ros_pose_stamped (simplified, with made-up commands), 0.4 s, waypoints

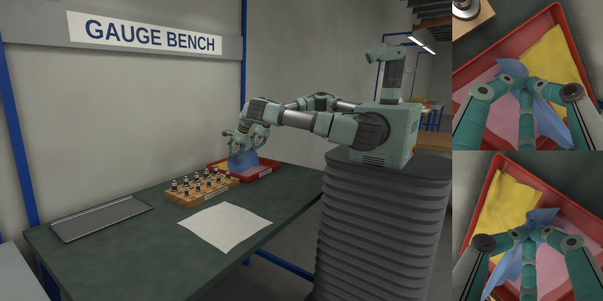R 701 -98 981, 45 0 -90, -90 0 -45, 4, tips 0 -8 147, 8 7 147, -9 7 147. L 700 106 982, 44 -1 -90, 90 0 44, 5, tips 0 7 146, 10 -7 147, -9 -7 147. Base. Camera -192 1156 1372, 64 -72 -26, -75 -67 0
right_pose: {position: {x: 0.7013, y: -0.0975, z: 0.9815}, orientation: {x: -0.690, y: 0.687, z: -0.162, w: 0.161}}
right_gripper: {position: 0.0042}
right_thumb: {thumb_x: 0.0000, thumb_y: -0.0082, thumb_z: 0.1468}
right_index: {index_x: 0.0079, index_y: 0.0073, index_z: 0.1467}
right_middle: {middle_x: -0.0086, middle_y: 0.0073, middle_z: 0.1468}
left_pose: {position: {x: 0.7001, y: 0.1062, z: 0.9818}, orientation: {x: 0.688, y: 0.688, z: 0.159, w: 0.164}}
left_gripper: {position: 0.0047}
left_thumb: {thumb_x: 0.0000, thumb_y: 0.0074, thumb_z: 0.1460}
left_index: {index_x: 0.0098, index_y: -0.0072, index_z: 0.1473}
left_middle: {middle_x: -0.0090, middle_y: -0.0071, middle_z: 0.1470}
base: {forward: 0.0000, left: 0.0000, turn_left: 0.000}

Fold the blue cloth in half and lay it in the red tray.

right_pose: {position: {x: 0.7280, y: -0.0975, z: 0.9725}, orientation: {x: -0.685, y: 0.682, z: -0.179, w: 0.180}}
right_gripper: {position: 0.0000}
right_thumb: {thumb_x: 0.0000, thumb_y: -0.0022, thumb_z: 0.1438}
right_index: {index_x: 0.0090, index_y: 0.0047, index_z: 0.1464}
right_middle: {middle_x: -0.0078, middle_y: 0.0033, middle_z: 0.1468}
left_pose: {position: {x: 0.7271, y: 0.1062, z: 0.9726}, orientation: {x: 0.683, y: 0.684, z: 0.177, w: 0.185}}
left_gripper: {position: 0.0000}
left_thumb: {thumb_x: 0.0000, thumb_y: 0.0022, thumb_z: 0.1428}
left_index: {index_x: 0.0090, index_y: -0.0050, index_z: 0.1468}
left_middle: {middle_x: -0.0080, middle_y: -0.0050, middle_z: 0.1469}
base: {forward: 0.0001, left: -0.0004, turn_left: -0.001}
